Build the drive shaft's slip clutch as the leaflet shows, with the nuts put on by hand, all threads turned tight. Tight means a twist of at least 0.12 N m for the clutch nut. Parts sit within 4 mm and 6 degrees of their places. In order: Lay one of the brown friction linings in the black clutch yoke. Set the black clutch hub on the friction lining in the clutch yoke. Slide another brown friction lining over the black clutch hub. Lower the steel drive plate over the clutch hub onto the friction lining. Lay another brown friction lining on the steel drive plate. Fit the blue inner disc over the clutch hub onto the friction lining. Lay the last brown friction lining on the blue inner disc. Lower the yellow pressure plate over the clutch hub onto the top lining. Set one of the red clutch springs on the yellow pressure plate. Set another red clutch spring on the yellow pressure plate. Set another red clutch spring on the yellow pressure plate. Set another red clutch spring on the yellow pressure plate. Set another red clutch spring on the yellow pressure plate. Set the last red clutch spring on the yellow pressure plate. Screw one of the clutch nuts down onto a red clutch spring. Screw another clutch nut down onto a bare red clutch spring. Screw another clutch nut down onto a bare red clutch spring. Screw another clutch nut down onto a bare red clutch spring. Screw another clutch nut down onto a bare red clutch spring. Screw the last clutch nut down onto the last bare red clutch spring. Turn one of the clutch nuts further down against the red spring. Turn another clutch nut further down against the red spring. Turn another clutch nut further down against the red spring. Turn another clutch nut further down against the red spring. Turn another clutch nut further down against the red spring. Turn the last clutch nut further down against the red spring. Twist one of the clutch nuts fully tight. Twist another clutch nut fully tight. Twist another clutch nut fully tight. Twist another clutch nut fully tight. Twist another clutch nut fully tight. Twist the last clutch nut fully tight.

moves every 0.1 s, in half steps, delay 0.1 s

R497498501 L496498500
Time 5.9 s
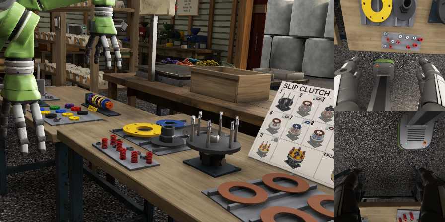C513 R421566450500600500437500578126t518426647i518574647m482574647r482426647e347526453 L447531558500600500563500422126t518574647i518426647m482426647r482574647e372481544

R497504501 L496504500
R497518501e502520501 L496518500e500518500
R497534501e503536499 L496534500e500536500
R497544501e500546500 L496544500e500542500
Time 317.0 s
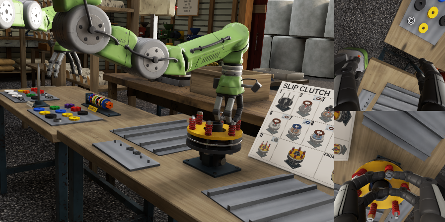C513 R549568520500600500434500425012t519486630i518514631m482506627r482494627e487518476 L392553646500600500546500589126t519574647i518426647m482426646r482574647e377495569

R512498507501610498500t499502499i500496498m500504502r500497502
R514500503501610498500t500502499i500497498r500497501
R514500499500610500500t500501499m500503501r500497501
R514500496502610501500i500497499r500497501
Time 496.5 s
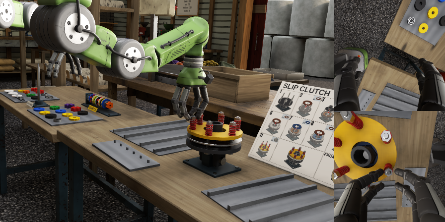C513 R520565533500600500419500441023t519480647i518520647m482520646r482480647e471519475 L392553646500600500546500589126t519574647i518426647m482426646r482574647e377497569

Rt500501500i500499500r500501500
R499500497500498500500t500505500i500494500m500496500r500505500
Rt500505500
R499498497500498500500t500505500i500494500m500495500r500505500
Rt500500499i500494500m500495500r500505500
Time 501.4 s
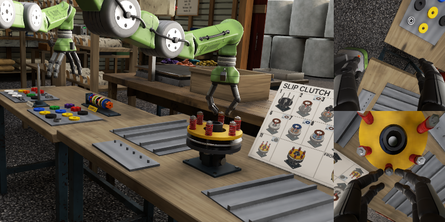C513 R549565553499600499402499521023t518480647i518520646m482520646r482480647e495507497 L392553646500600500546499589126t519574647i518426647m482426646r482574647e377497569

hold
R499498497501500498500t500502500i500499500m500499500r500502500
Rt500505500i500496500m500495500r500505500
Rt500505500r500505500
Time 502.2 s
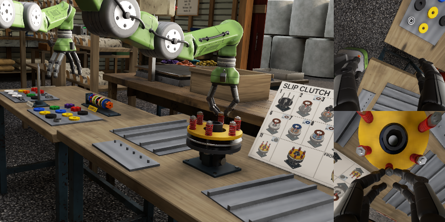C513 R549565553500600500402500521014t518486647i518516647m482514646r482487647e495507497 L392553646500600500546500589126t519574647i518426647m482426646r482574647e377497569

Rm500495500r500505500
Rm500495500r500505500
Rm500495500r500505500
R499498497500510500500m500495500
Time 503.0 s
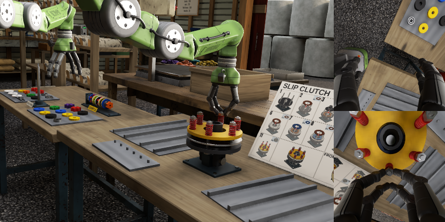C513 R549565553501600500406500535011t518487646i518514645m482505645r482495646e495508497 L392553646500600500546500589126t519574647i518426647m482426646r482574647e377497569

R502498497500524500500t500531481r500541466
R500498496500524500500i500460472m500460468
R500498496500524500500
R499498497500516500500
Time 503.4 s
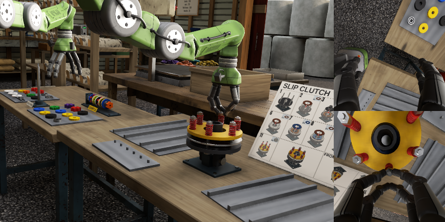C513 R550565552500600500414500551009t517488645i518512645m482505645r482496645e496507497 L392553646500600500546500589126t519574647i518426647m482426646r482574647e377497569

hold
hold
hold
hold
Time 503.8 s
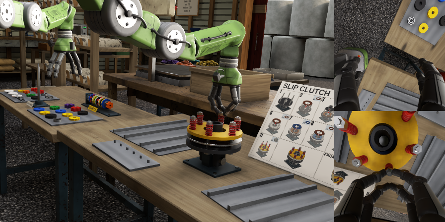C513 R550565552500600500416500555009t517488645i518512645m482505645r482496645e496507497 L392553646500600500546500589126t519574647i518426647m482426646r482574647e377497569

hold
hold
R499498497501510498500
R500498496501520498500
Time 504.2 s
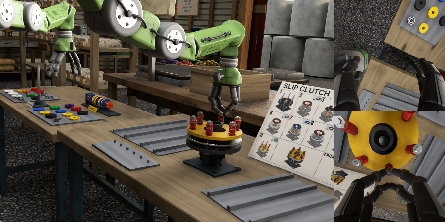C513 R550565552500600500417500555009t518488645i518512645m482505645r482496645e496508497 L392553646500600500546500589126t519574647i518426647m482426646r482574647e377497569

R500498496498524499500
R502498497498526499500
R502498497500526500500
R500498496500524500500
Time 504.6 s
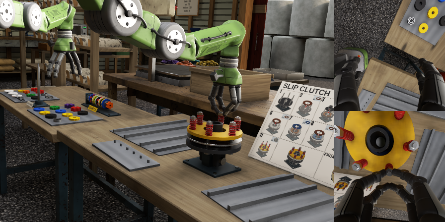C513 R551565552500600500428500569009t517488645i518513645m482505645r482496645e496508497 L392553646500600500546500589126t519574647i518426647m482426646r482574647e377497569

R499498497501514498500
R499498497501506498500
hold
Rt502531481i499459472
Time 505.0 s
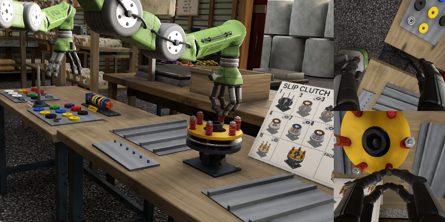C513 R551565551501600500434500575009t517487645i518513645m482505645r482496645e496508496 L392553646500600500546500589126t519574647i518426647m482426646r482574647e377497569

Ri499459472
R499498497500510500500i499459472
R500498496500518500500i499459472
R499498495500522500500i499459472
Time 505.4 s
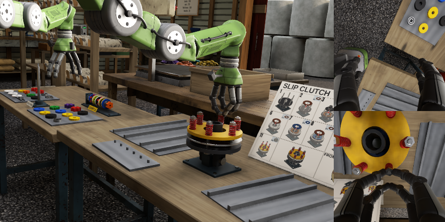C513 R551565551501600500438500578010t519487646i518513645m482505645r482496645e496508496 L392553646500600500546500589126t519574647i518426647m482426646r482574647e377497569

R499498495500524500500i499459472
R499498495500524500500i499459472
R499498495500522500500i499459472
R499498495500514500500i499459472
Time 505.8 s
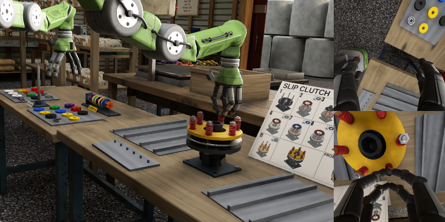C513 R552565551501600500451501587010t519487646i518513645m482505645r482496645e496509496 L392553646500600500546500589126t519574647i518426647m482426646r482574647e377497569

Ri499459472
Ri499459472
Ri499459472
Ri499459472
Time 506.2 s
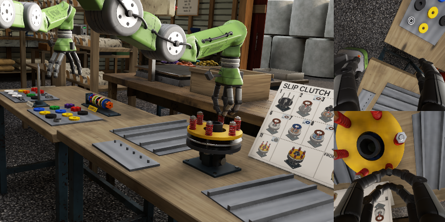C513 R552565550500600500455501589010t519487646i518513645m482505645r482496645e496509496 L392553646500600500546500589126t519574647i518426647m482426646r482574647e377497569

R498498496500506500500t500531480i499459472
R499498495500516500500
R499498495502522501500
R499498495500524500500
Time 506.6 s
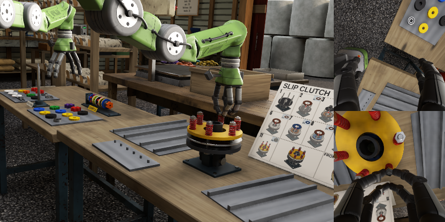C513 R552565550500600500461500592010t518487646i518513645m482505645r482496645e496509496 L392553646500600500546500589126t519574647i518426647m482426646r482574647e377497569

R499498495500524500500i499459472
R499498495500524500500i499459472
R499498495500520500500i499459472
R500498496500512500500i498459472
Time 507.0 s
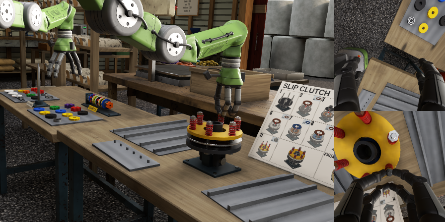C513 R552565549500600500477500597010t517487646i518513645m482505645r482496645e497509495 L392553646500600500546500589126t519574647i518426647m482426646r482574647e377497569

R499498497i498459472
Ri498459472
Ri498459472
Rt501519491i499475488m500475485r500526484
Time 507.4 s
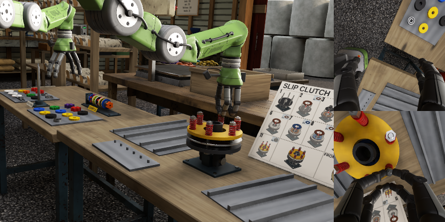C513 R552565549500600500480500598010t517487646i518513645m482505645r482496645e497509495 L392553646500600500546500589126t519574647i518426647m482426646r482574647e377497569

R499498497501500498500t500502499i500497499m500497499r500503499
R499498497501498498500t500499500i500501500m500501500r500499500
R498498499500496500500t500499500i500501500m500501500r500499500
R498498499500496500500t500499499i500501499m500501499r500499499
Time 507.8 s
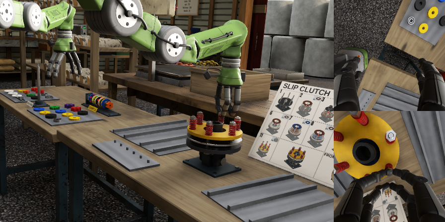C513 R552565549501600500478500598014t517485646i518515646m482507646r482494646e497509495 L392553646500600500546500589126t519574647i518426647m482426646r482574647e377497569

R498498499500494500500t500498499i500502499m500502499r500499499
R499494497500494500500t501494500i500506500m500509500r500491500
R499490497500496500500t501493501i500506501m500511501r500488501
R496480495500494500500t501496501i500504501
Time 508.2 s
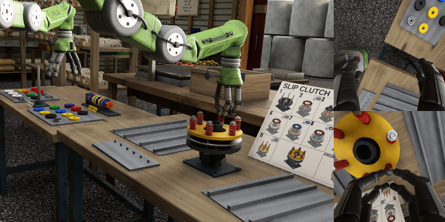C513 R552564550500600500474500597022t517481646i518519645m482512645r482489646e497509496 L392553646500600500546500589126t519574647i518426647m482426646r482574647e377497569

R493466489500490500500t501501501i500500501m500506501
R484462475500476500500
R473476455500450500500
R464492438499430502500r500499500
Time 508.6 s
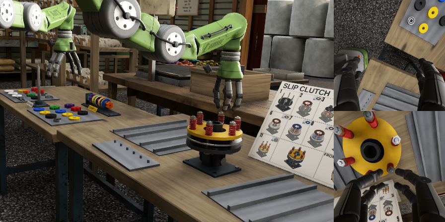C513 R550558546501600500460500592024t518480647i518520646m482519646r482481647e494511492 L392553646500600500546500589126t519574647i518426647m482426646r482574647e377497569

R461498432499424502500
R459500431499422502500
R459502431497422501500
R461504432497422501500
